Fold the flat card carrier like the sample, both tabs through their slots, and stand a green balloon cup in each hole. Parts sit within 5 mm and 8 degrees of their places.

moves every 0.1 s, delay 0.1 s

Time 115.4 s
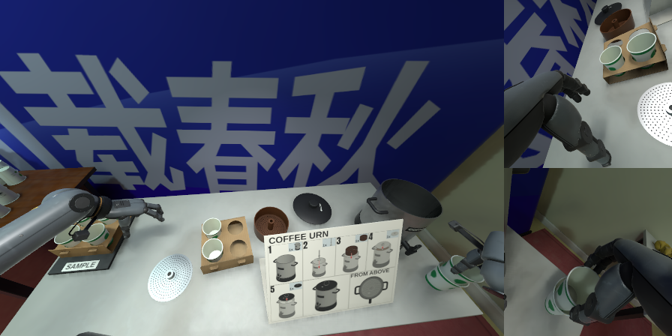C541 R666636295500600500598500518067t517506623i527589625m506590624r487541560e627532222 L405631328500600500424500435094t517508623i529398624m506398625r487459566e376569227

Rt500502500i500499500m500499500r500500501
Rt500501500m500499500r500500502
Rr500499503
R500501499
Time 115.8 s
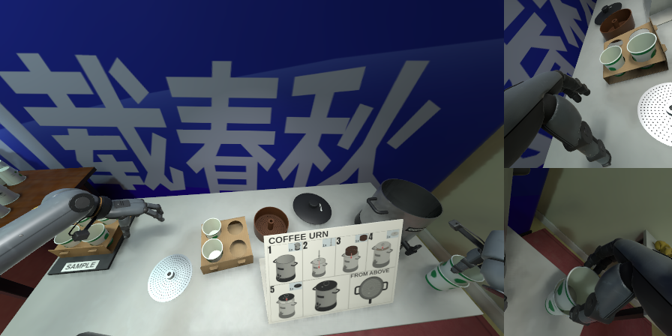C541 R666636295500600500598500518067t517506623i527589625m506590624r487541561e626532222 L405631328500600500424500435094t517508623i529398624m506398625r487459566e376569227

R500501499t500501500i500500501m500501500r500500502
Rr500500502
hold
Rt500503500i500498499m500498500
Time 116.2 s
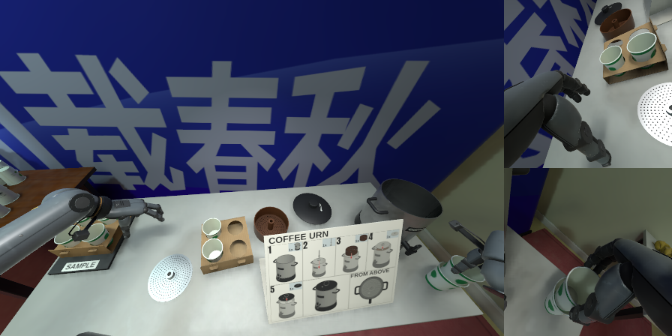C541 R666636295500600500598500518068t517506623i527590625m506591624r487541564e626531222 L405631328500600500424500435094t517508623i529398624m506398625r487459566e376569227

Rt500505500i500497499m500497500r500500499
R500492500i500497500r500500497
R500476500t500505500i500497500m500497500
R499462501t500504500m500498500r500501498
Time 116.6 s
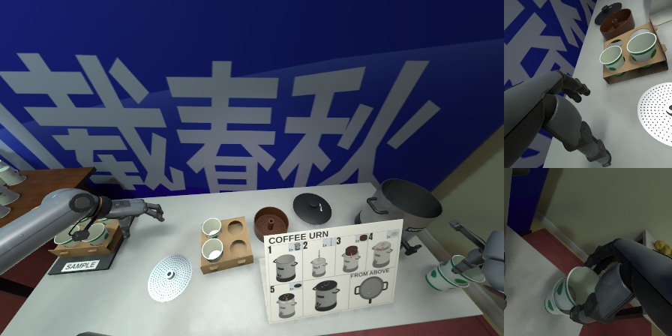C541 R666634295500600500598500518066t517507623i527589624m506590625r487541563e626531221 L405631328500600500424500435094t517508623i529398624m506398625r487459566e376569227

R497452503t500503500i500498500
R492449507500499500500t501502500m500499500r500500501e492492479
R486451513500498500500i500499500
R481454517500497500500r500499502
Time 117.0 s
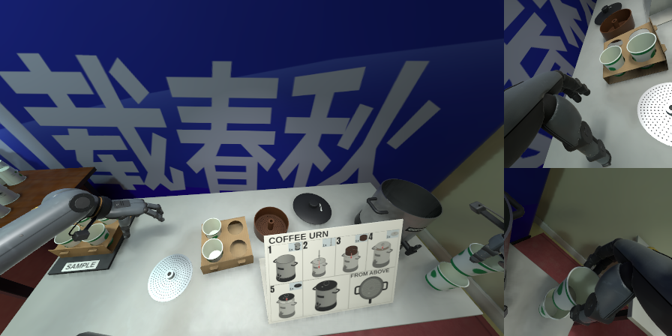C541 R664615296500600501598500519066t517507623i527588625m506590625r487541562e623526212 L405631328500600500424500435094t517508623i529398624m506398625r487459566e376569227

R478457520499497500500t500501500r500500502
R475459523499497500500
R472461525500496500500
R471463526500496500500r500500501
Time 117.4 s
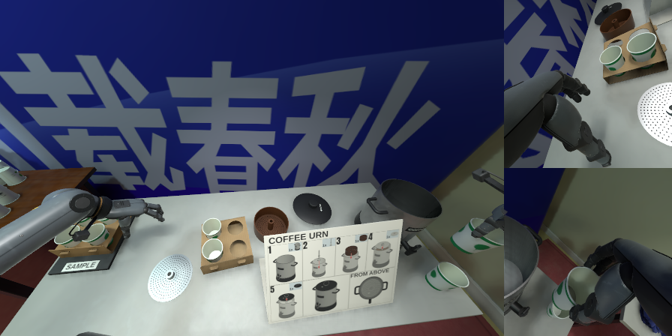C541 R654595305500600500597500523066t517506623i527588624m506590625r487541564e622525211 L405631328500600500424500435094t517508623i529398624m506398625r487459566e376569227

R468466526500495500500
R465470526500495500500
R461475526500495500500r500500501
R458479526500494500500
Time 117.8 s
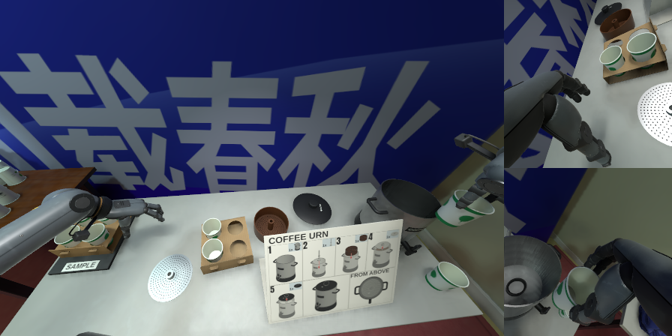C541 R640579316500600500595500530066t517506623i527588624m506590625r487541565e624526217 L405631328500600500424500435094t517508623i529398624m506398625r487459566e376569227

R455484524500493500500t499501500
R452490522500493500500
R451495521500493501500
R450499520500493501500
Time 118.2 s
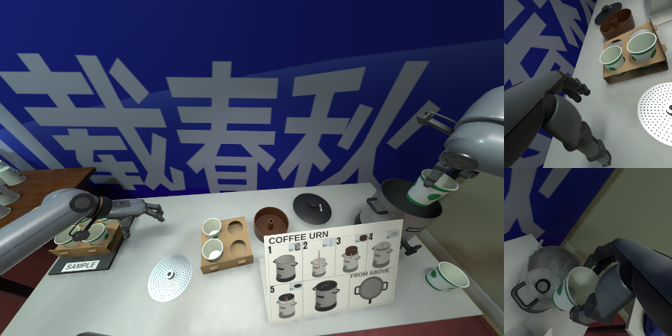C541 R620572326501600500592500540066t517506623i527588624m506590625r487541566e625526230 L405631328500600500424500435094t517508623i529398624m506398625r487459566e376569227

R449503518500493500500e497499533
R448506517500493500500t501501500
R448508515500493500500
R449512514500492501500
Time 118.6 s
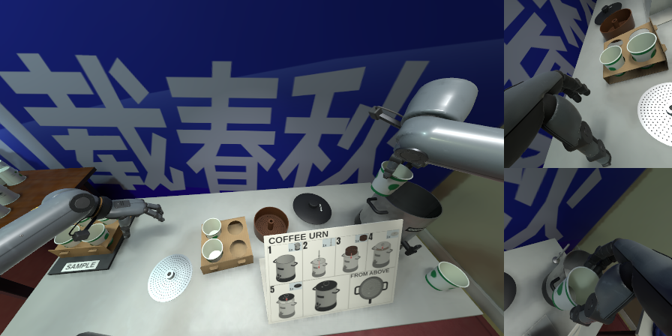C541 R597572335500600500587500549067t516506623i527588624m506590625r487541566e624527245 L405631328500600500424500435094t517508623i529398624m506398625r487459566e376569227

R449513513501492501500
R449514512501493501500
R449516510500493500500e483504537
R449517508500492500500t500502500e481501534
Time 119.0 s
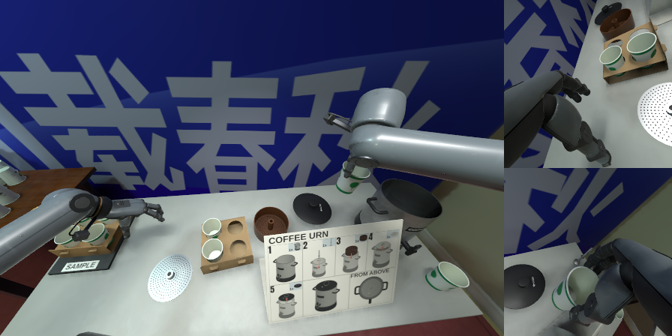C541 R575577341500600500581500559067t517506623i527588624m506590625r487541566e619529262 L405631328500600500424500435094t517508623i529398624m506398625r487459566e376569227

R449517506500492501500
R449518503500492501500
R450521501500492500500
R450522498501492500500
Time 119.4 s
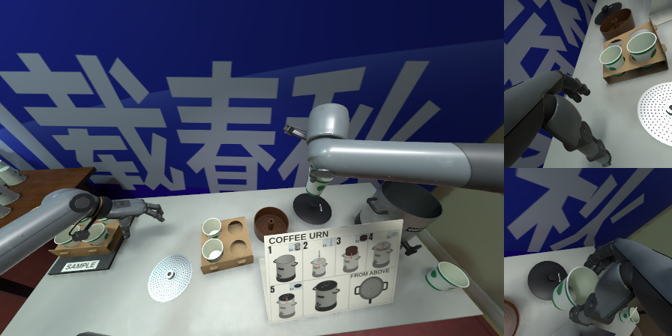C541 R552584344500600500573500568067t517506623i527588624m506590625r487541566e610532277 L405631328500600500424500435094t517508623i529398624m506398625r487459566e376569227

R450522495500492501500e473507526
R452523491500492501500
R454525487500492500500
R455526483500492500500
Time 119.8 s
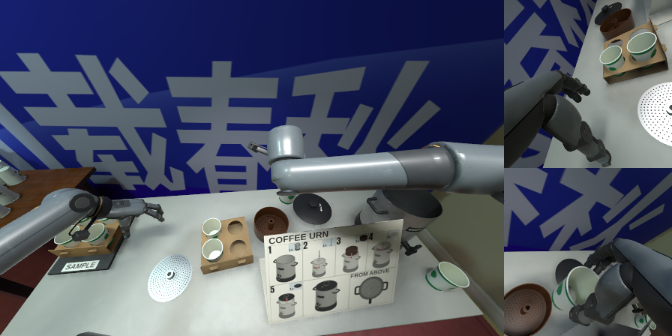C541 R530594342500600500564500577067t517506623i527588624m506590625r487541566e598536289 L405631328500600500424500435094t517508623i529398624m506398625r487459566e376569227

R457527480500492501500
R459528478501492501500e471511515
R461529475500492501500
R462529474500493501500
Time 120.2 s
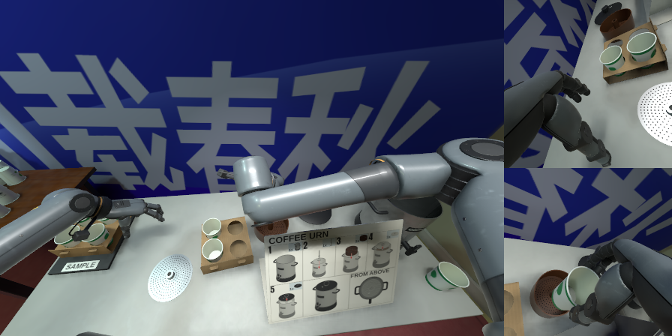C541 R511606334500600500555500584067t517506623i527588624m506590625r487541566e585543297 L405631328500600500424500435094t517508623i529398624m506398625r487459566e376569227

R462530475500493500500
R465533477500493500500
R470538480500494501500e471517505
R479540486500496501500e476516503
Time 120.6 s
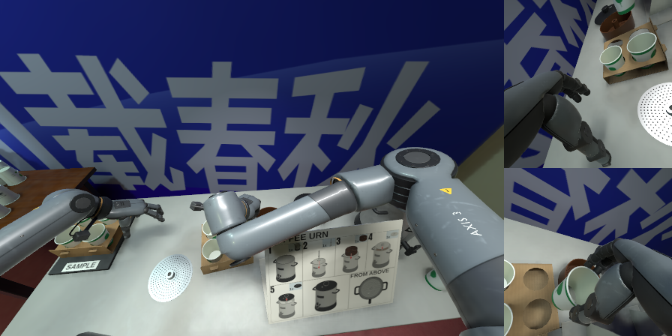C541 R495619323501600500545500589067t517506623i527588624m506590625r487541566e571552302 L405632328500600500424500435094t517508623i529398624m506398625r487459566e376569227

R491539493
R499530498500499500500
R501514500
R501504500
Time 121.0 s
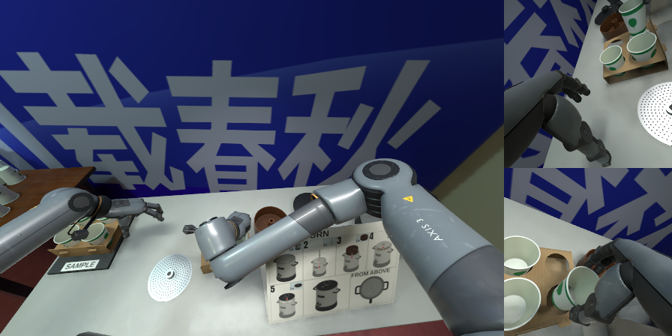C541 R489634320500600500542500591067t517506623i527588624m506590625r487541566e563558303 L405630328500600500424500435094t517508623i529398624m506398625r487459566e376569227

hold
hold
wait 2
R501500501
hold
